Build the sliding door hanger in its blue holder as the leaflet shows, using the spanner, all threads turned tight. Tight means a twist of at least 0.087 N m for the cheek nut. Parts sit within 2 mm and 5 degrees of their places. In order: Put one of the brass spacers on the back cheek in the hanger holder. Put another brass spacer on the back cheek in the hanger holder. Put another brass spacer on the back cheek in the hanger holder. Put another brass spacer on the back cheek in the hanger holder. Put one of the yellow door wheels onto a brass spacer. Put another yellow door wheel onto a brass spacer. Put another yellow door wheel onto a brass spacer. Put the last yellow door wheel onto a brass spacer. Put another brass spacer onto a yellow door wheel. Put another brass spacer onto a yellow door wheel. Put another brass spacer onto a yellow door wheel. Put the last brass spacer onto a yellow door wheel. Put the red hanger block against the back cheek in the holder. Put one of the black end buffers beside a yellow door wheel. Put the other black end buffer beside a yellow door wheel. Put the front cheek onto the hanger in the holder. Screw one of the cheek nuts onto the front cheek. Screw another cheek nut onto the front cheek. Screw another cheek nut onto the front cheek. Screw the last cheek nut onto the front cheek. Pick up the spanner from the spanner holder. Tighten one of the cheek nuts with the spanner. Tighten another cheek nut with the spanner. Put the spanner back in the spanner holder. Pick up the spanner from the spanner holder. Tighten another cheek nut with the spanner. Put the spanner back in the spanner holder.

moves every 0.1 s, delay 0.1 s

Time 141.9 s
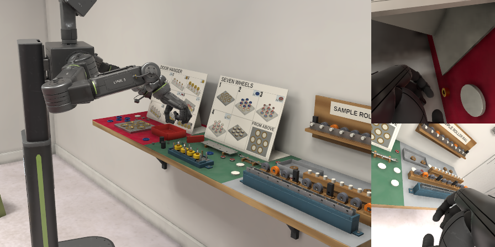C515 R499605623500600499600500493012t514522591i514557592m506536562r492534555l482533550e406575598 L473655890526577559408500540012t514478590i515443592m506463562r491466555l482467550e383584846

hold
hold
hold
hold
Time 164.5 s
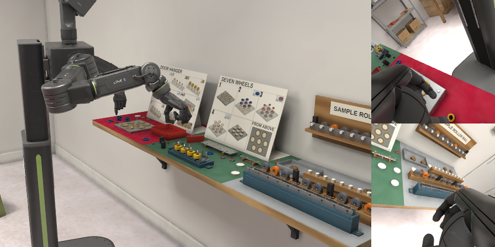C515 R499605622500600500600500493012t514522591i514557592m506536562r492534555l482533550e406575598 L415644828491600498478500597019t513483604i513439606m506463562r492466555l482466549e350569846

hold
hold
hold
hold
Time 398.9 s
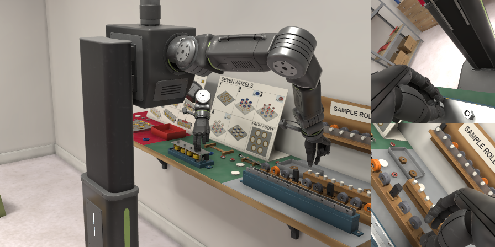C515 R604623582500600500560500580016t512525604i520554605m505554606r492533555l482533550e565531512 L518644677501600499521501598002t512468605i520451606m505456606r492465549l482466545e465563724

L500500498500577501500e578477475
L499499499501578501500e577471470
L499499499501578500500e573468465
L498499500502578500500e565469462
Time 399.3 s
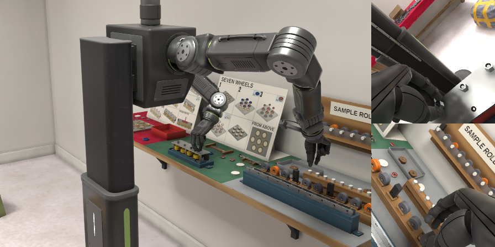C515 R604624582500600500560500580016t512525604i520554605m505554606r492533555l482533550e565531512 L518644676501600498585501553001t511468605i520451606m505457605r492465549l482466545e486558718

L498499501502577500500m500502499
L498499501502577501500e545478464
L498500501502577501500
L498499501502574500500
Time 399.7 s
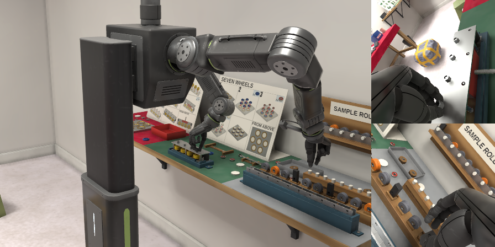C515 R604624581500600500560500580016t512525604i520554605m505554606r492533555l482533550e565531512 L518644675500600499597500475000t510467605i520451606m506458605r492465549l482466545e503550707

L498499500501555500500t503493498i499505498m499500500
hold
hold
hold
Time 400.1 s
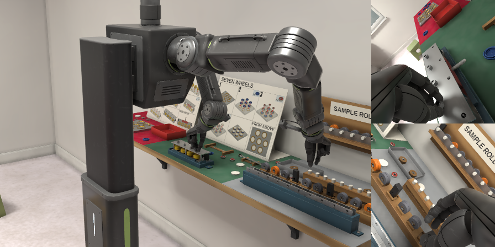C515 R604623582500600500560500580016t512525604i520554605m505554606r492533555l482533550e565531512 L517644676499600500569500427000t511467605i520451606m505458605r492465549l482466545e510546700

hold
Lt503494498
Lt502496499i499504499
L499500501500499500500t501499500i500501500
L499499502500497500500t500501500i500499500
L499498502500492499500t500501500i500499500m500498500
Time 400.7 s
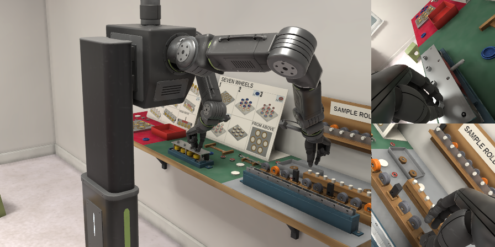C515 R604623582500600500560500580016t512525604i520554605m505554606r492533555l482533550e565531512 L517644676499600500567501426001t511467605i520450606m505458605r492465549l482466545e510546700

L499497502500487499500t500501500i500498500m500497500
L499495502500477499500t500502500i500497500m500496500e494499507
L499493502500466499500t501506499i500494499m500491500r500500501l500500501
L499492502500451499500t502508499m500488500l501501502
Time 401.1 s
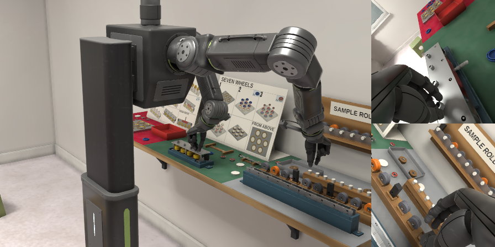C515 R604624582500600500560500580016t512525604i520554605m505554606r492533555l482533550e565531512 L517644676500600500575500434006t510470605i520448606m505456605r492465549l482466545e509546701

L499492501499440500500i500498499m500489500r500500502l501501503e478502522
L498494500499432500500t501503500i500501500m501496501l500501503e473504525
L499497500499428500500t501500500r500500502l500500502e470504526
L499498500499427500500
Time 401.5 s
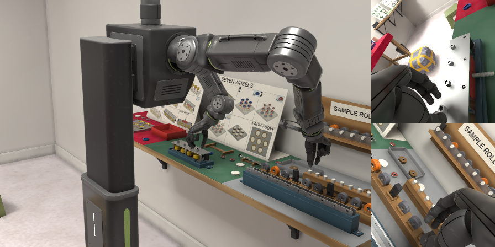C515 R604623582500600500560500580016t512525604i520554605m505554606r492533555l482533550e565531512 L518641676500600500599500484021t512477604i520444605m505444605r492465551l482467548e503546707

L499499500499426500500r500500502l500500501
L499499500499426500500l500500501e444517533
L499500500499426500500
L499500501499426500500r500501501
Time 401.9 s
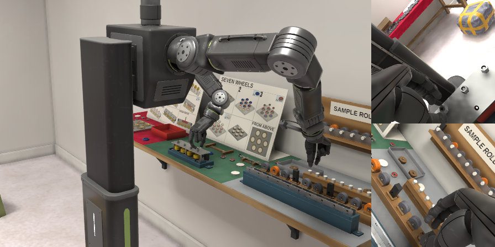C515 R604624582500600500560500580016t512525604i520554605m505554606r492533555l482533550e565531512 L518641676500600500582499557019t513477604i520445605m506445605r492465554l482467549e491549716

L499500501500425500500e441504523
L499499501499425500500e440503519
L499499500499426500500r500500501e440503515
L499500500499430499500e442506511
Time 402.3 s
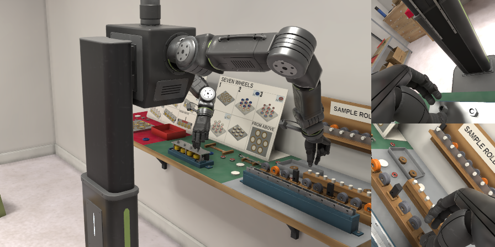C515 R604623582500600500560500580016t512525604i520554605m505554606r492533555l482533550e565531512 L518641676500600501518499598019t513477604i520445605m506445605r492466554l482467550e474551725

L498500500499434499500e447510506
L499501498499438498500e447520501
L499502497498441498500e445532495
L499503497499441498500
